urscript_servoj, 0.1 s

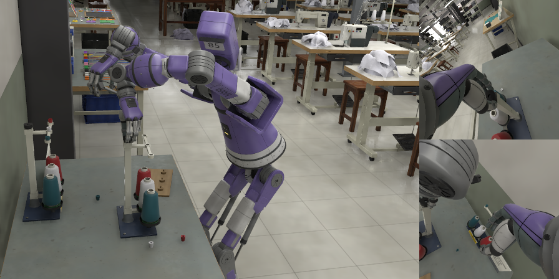R joints 138 41 -79 100 83 -87 48, 541 -111 442, 0 0 -100, 98 20 0, 44, tips 15 17 124, 24 76 126, 6 76 125, -10 40 66. L joints 152 10 -124 80 107 -102 144, 542 112 340, 5 -1 -100, -3 -100 1, 23, tips 17 -27 124, 23 -65 125, 6 -66 125, -10 -40 60. Torso joints 426. Base. Camera 1189 1596 985, -52 -77 -37, -84 53 6
servoj([2.4008, 0.7096, -1.3823, 1.7371, 1.4422, -1.5132, 0.8419]) # right
rq_move(138) # right
set_thumb([0.015, 0.017, 0.124]) # right
set_index([0.024, 0.076, 0.126]) # right
set_middle([0.006, 0.076, 0.125]) # right
set_ring([-0.010, 0.040, 0.066]) # right
servoj([2.6500, 0.1767, -2.1699, 1.4025, 1.8601, -1.7790, 2.5060]) # left
rq_move(194) # left
set_thumb([0.017, -0.027, 0.124]) # left
set_index([0.023, -0.065, 0.125]) # left
set_middle([0.006, -0.066, 0.125]) # left
set_ring([-0.010, -0.040, 0.060]) # left
set_torso([0.426])
set_base([0.000, 0.000, 0.0000])

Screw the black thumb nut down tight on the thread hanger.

servoj([2.4001, 0.7076, -1.3836, 1.7365, 1.4409, -1.5132, 0.8430]) # right
rq_move(136) # right
set_index([0.024, 0.077, 0.126]) # right
set_middle([0.006, 0.077, 0.125]) # right
set_ring([-0.010, 0.040, 0.065]) # right
servoj([2.6884, 0.3299, -2.1123, 1.6613, 1.6385, -1.6088, 2.2280]) # left
rq_move(233) # left
set_thumb([0.017, -0.047, 0.118]) # left
set_index([0.022, -0.057, 0.123]) # left
set_middle([0.006, -0.057, 0.122]) # left
set_ring([-0.010, -0.041, 0.058]) # left
set_base([0.000, 0.000, 0.0001])
